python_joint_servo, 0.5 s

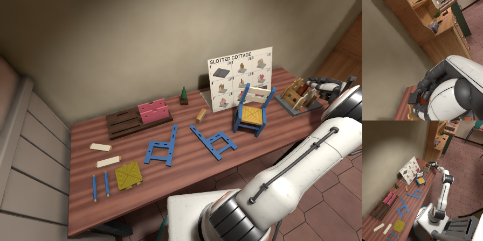R joints 61 45 81 98 44 -57, 638 -619 187, 91 25 -34, 24 -97 -7, 14, tips 21 48 176, 33 81 178, 9 84 178, -14 61 79, -31 59 72. Torso joints 485. Base. Camera 17 146 726, 63 -6 -78, -10 -99 0
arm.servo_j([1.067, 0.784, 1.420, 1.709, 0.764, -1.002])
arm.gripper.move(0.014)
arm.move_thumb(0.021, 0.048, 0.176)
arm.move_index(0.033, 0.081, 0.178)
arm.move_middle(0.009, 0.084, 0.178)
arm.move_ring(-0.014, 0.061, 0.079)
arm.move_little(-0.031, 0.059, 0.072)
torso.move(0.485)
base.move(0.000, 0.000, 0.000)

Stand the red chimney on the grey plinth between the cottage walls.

arm.servo_j([1.054, 0.805, 1.352, 1.605, 0.701, -0.843])
arm.gripper.move(0.000)
arm.move_thumb(0.025, 0.084, 0.161)
arm.move_index(0.031, 0.067, 0.172)
arm.move_middle(0.007, 0.063, 0.167)
arm.move_little(-0.030, 0.059, 0.073)
